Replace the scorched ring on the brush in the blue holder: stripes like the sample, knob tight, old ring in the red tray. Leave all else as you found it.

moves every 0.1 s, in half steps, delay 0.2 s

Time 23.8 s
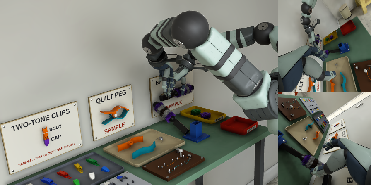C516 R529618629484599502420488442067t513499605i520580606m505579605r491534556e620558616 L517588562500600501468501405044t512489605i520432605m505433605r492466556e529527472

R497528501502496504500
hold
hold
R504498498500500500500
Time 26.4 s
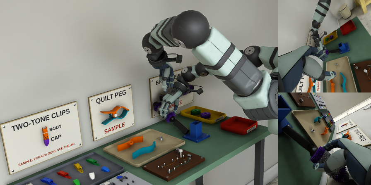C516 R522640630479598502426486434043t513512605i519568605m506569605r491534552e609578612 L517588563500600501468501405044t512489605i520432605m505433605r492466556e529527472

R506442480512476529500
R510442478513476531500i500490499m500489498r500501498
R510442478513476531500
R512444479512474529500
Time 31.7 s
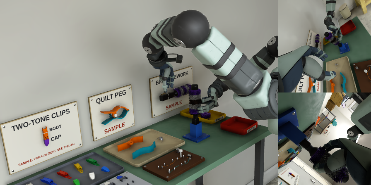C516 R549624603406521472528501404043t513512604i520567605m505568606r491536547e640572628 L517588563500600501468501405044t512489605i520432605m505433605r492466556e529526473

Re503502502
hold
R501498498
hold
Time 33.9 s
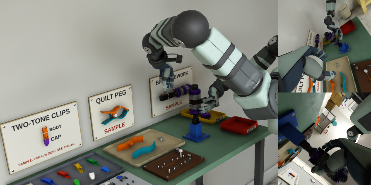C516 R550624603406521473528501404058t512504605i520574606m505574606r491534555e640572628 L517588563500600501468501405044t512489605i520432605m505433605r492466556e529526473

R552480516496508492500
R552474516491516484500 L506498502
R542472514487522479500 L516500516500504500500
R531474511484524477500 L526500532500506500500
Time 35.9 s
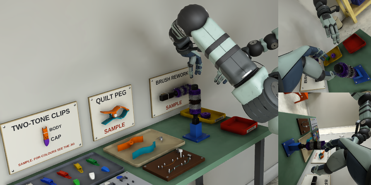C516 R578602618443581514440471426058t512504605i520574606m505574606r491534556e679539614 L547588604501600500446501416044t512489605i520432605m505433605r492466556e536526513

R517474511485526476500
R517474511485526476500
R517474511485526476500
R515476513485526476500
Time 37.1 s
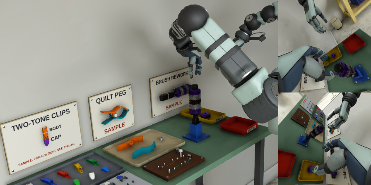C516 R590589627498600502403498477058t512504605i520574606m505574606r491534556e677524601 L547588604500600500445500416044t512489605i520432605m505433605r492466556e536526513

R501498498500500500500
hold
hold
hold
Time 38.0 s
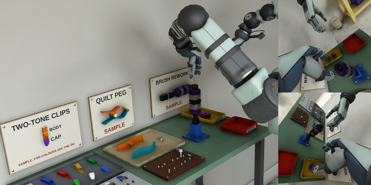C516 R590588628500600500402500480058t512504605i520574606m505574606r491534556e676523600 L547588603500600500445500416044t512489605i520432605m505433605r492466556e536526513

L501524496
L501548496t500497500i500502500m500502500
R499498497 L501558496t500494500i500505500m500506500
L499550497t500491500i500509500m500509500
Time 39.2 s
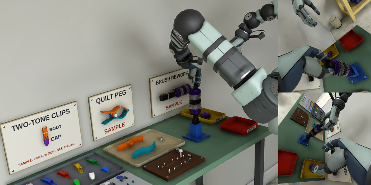C516 R590588627500600500402500480058t512504605i520574606m505574606r491534556e676523600 L547600603500600500445500416022t512478604i520444605m505444606r492466555e533529515

L498498499500478500500t503471488i498514495m499516493r500500498e496500495
L501498498500442500500r500500498
L501498498500406500500r500500498
L501498498502388501500
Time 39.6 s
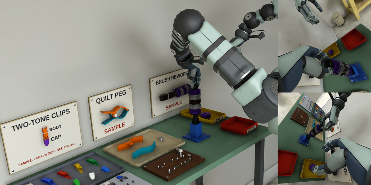C516 R590588627500600500402500480058t512504605i520574606m505574606r491534556e676523600 L547600603501600500463500407019t511477604i521445605m504444605r492466552e534528513

L501500498501386503500r500500498
L501500498499386502500
L498500499500384500500
L498500499502384501500t506472488r500499498
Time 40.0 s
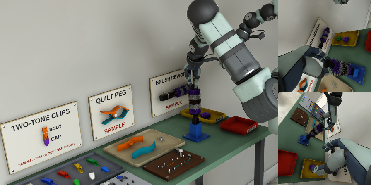C516 R590588627500600500402500480058t512504605i520574606m505574606r491534556e676523600 L547600603500600500531500405019t511477604i521445605m504444605r492466550e543522515

L499500497502394501500
L501500496500434500500
hold
L496500495500496500500i497514495r500499499
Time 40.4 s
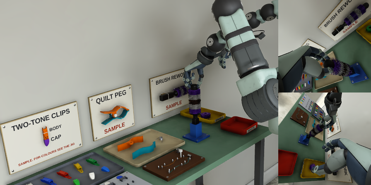C516 R590588628500600500402500480058t512504605i520574606m505574606r491534556e675523600 L547600603499600500588501453019t512477604i521445605m504444605r492465548e563522528

hold
Lt505474490i497513496m500514494
L501498498500498500500t502488497i499506499m500506498
L501498498500496500500t499500500i501500500m500499500r500501501
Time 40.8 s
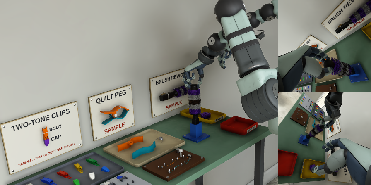C516 R590588627500600500402500480058t512504605i520574606m505574606r491534556e675523600 L546600603500600500590501457019t512477604i521445605m504445605r492464547e566523531

Lt499501500i501500500
L499500497500504500500i500499500m500499500
L494500513500514500500t500500499
L489500534500526500500t500501500i500498500m500498500
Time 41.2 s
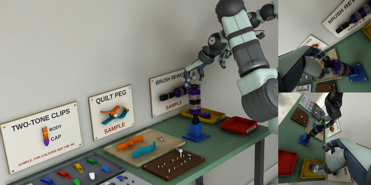C516 R590588628500600500402500480058t512504605i520574606m505574606r491534556e675523600 L547600603500600500591501459023t512479605i522444605m504443606r492465548e567523531

L476500542500532500500t500505500i500494500m500494500r500500501
L463500538502534501500t502506500i499491500m500491500r500501504
L457500517503534499500t502507500i499491500m501492500r500501505
L464498493501534498500r500501505
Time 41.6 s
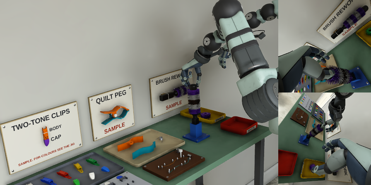C516 R591588628500600500402500480058t512504605i520574606m505574606r491534556e675523600 L543600611499600500580501440035t513486605i521439605m504438606r492466549e562525532

L479496474500534500500t498504499r500500504
L496496463500534500500e456488458
L521498466500534500500t496502500
L538500475500536500500t496505500
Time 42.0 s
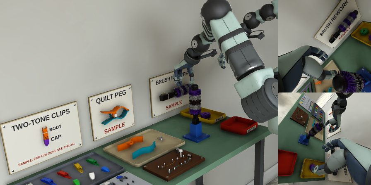C516 R590588628500600500402500480058t512504605i520574606m505574606r491534556e675523600 L538600609499600500566501425042t516487604i520433605m505433606r492466554e555524527

L549500495500536500500t498507501
L546496514501534498500t500503500
L533498530501534498500t504501501
L516498540501534498500t507497501
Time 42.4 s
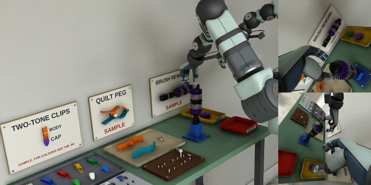C516 R590588627500600500402500480058t512504605i520574606m505574606r491534556e676523600 L544600606499600500546501411046t507491604i520433605m505433606r492466555e551521521

L495500535500534500500t506495501
L478500526500532500500t504490500
L467498506502532501500t499487500
L471498485501534498500t497491499
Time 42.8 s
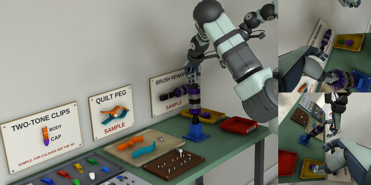C516 R591588627499600500402500480058t512504605i520574606m505574606r491534556e675523600 L547600613500600500522500403051t516497605i520433605m505433606r492466555e548524523

L485498466501534498500
L501500455500534500500t494501500
L523498462500534500500t497503500
L541500475500534500500t499505501
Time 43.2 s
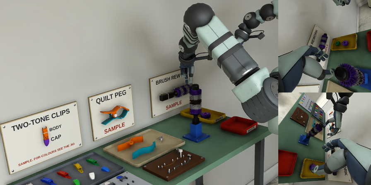C516 R590588628500600500402500480058t512504605i520574606m505574606r491534556e675523600 L543600611500600501499501400038t514483604i520433605m505433606r492466555e542526520

L548498494500534500500t502507501
L547498510500534500500t505506501
L536500525499534497500t509500501
L520498535501534498500t511493501
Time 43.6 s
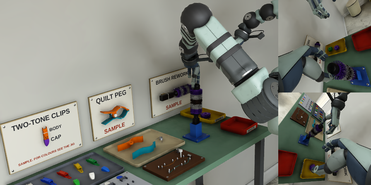C516 R590588627500600500402500480058t512504605i520574606m505574606r491534556e675523600 L549600607499600501475500403047t505493604i520433605m505433606r492466555e539525516

L502498533501534498500t512486501
L489500527501534498500t510480501
L483500510501524498500t507476500
L484500492t506474499
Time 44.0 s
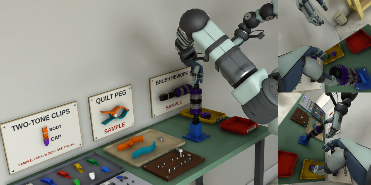C516 R589588626500600501402500480058t512504605i520574606m505574606r491534556e675523600 L550600611500600500452500412060t513505604i520433605m505433606r492466555e539530522

L490498472t505480498
L501496460t502489498
L518496462t502495499
L532496473t504502500
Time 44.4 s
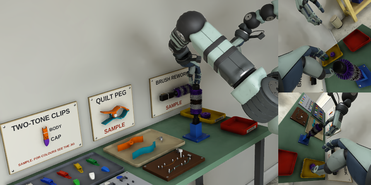C516 R591588628500600500402500480058t512504605i520574606m505574606r491534556e676523600 L547600610501600501445501416033t515479603i520433605m505433606r492466555e536531521

L544496491t508507502
R506496494500500500500 L546496507t513508502
R506496494 L535496519t517507502
L518498527t521504502
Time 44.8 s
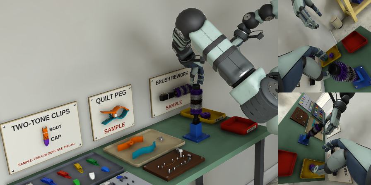C516 R589588628500600500402500480058t512504605i520574606m505574606r491534556e676523600 L550600608501600501446501416036t501481602i520433605m505433606r492466555e537529518

L497500522t523504501
L475500512t520506501
L462500496t501503500
L463500480t492502501
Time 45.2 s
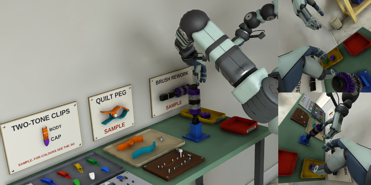C516 R591588627500600500402500480058t512504605i520574606m505574606r491534556e676523600 L553599613501600500445501417041t520487604i520433605m505433606r492466555e539531523

L479500467t490505501e482496476
L495502458t490511502e486490471
L512504460t489517501e496488478
L523504470499500502500t490522501e504490491
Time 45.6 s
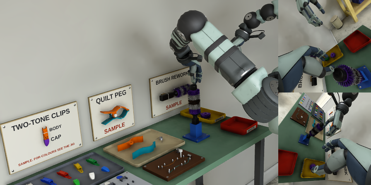C516 R591588628500600500402500480058t512504605i520574606m505574606r491534556e675523600 L548599610501600501445501416029t518475603i520433605m505433606r492466555e536531521

L528504490t493527501
L525502510t497530501
L510504524t500529500
L493504529t503524499
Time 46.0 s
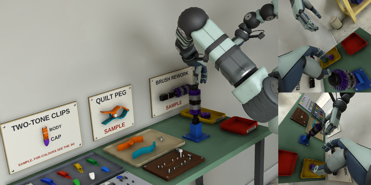C516 R590588628500600500402500480058t512504605i520574606m505574606r491534556e675522600 L554599608500600501445501416034t507479603i520433605m505433606r492466555e537529518

L475504522t503519499
L460502509t502514499
L456502490t498510499
L460502470t498513498i500501500m500501500
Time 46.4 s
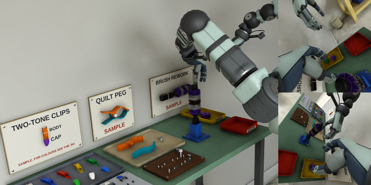C516 R591588628500600500402500480058t512504605i520574606m505574606r491534556e675522600 L553599614500600501445501416050t514495605i520433605m505433606r492466555e538531524

L481498453t501498500i500503500m500503500
R503498495 L499496441t501488501
L505498453t501485501
L503498478t501487500
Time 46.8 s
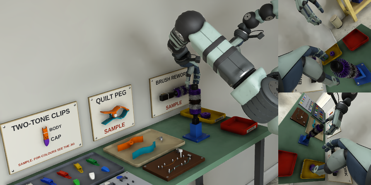C516 R590588627500600500402500480058t512504605i520574606m505574606r491534556e675522600 L546599607500600501446501416056t512503604i520435605m505434606r492466555e535531520

Lt501500500
Lt500493500i499505500m500505499r500500499
Lt500499500i499500500m500500499r500500501
Lt500495500i500499500m500499500
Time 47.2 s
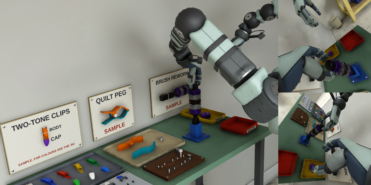C516 R590588627500600500402500480058t512504605i520574606m505574606r491534556e675523600 L547599603500600501445501416043t513491605i520436605m505436606r492466555e534528515

Lt500497500r500500501
L502498497
hold
hold
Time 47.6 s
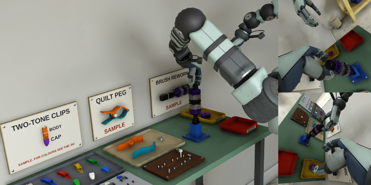C516 R590588627500600500402500480058t512504605i520574606m505574606r491534556e675523600 L547599603500600500445500416038t513487605i520436605m505436605r492466556e534528515

L501500496500496500500t500499500i500501500m500501500
L501502496500492500500t500496500i500504500m500505500
L501502496500490500500t500492500i500508500m500508500
L499500497500490500500t500489500i500510500m500510500
L499498497500490500500t500490500i500505500m500506500
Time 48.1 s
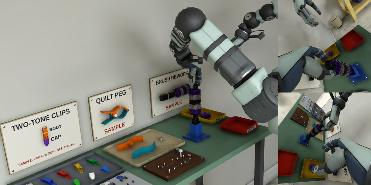C516 R590588627500600500402500480058t512504605i520574606m505574606r491534556e675523600 L547600603500600500448500415036t513485605i520437605m505437605r492466556e535528515

L501498498500484500500t500501500i500506500m500501500
L501500498500452500500t500493498i499503499m500504498r500500499
L502500497500418500500t502482494i498509497m500510496r500500498
L501500496500400500500t504470489i498511496m499514494r500500497e548468504
